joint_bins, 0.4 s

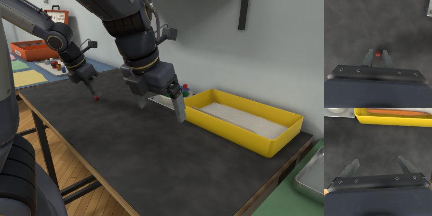R joints 20 2 41 121 -36 47 -146, 402 -165 921, 38 3 -93, 9 -100 0, 110. L joints 25 14 34 122 -57 34 -132, 448 214 851, 42 0 -91, 0 -100 1, 26. Torso joints 388. Base. Camera 60 -515 1144, 64 65 -41, 71 -71 -1

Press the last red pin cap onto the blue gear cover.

128 128 128 128 128 128 128 254 126 133 125 129 120 127 135 59 128 128 128 128
